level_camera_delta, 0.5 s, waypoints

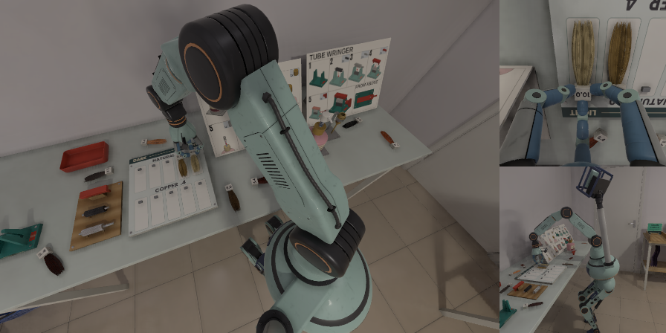R -241 559 414, 3 100 -7, -98 4 17, 21, tips 0 -21 145, 19 10 145, -12 7 144. Base. Camera 598, 0 86 52, 100 0 0

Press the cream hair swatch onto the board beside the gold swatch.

R500518500501500500484t501519491i482481487m506495496
